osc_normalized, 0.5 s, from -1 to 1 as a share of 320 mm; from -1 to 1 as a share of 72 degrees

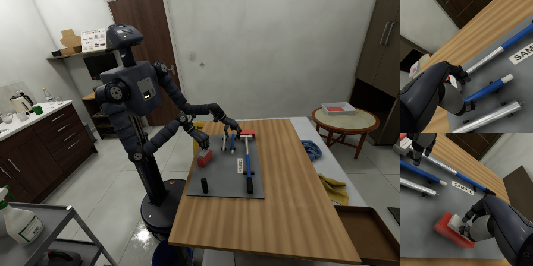R 445 -34 928, 4 -1 -100, 100 -8 4, 1, tips 14 35 124, 16 57 126, 6 44 74, -10 40 66, -21 39 59. L 573 146 913, 0 0 -100, -98 -20 0, 42, tips 15 -18 124, 24 -75 125, 6 -76 125, -10 -40 67, -21 -39 60. Base. Camera 839 -858 1583, -38 77 -51, 92 36 -14

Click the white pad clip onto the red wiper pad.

[-0.002, -0.001, -0.027, 0.001, -0.001, 0.001, 1.00, 0.009, 0.071, -0.031, 0.014, -0.069, -0.032, 0.000, 0.000, -0.018, 0.000, 0.000, -0.017, 0.001, 0.001, -0.015, 0.000, 0.000, 0.000, 0.000, 0.000, 0.000, 0.11, 0.000, 0.000, 0.000, 0.000, 0.000, 0.000, 0.000, 0.000, 0.000, 0.000, 0.000, 0.000, 0.000, 0.000, 0.000, -0.001, 0.000, 0.000]
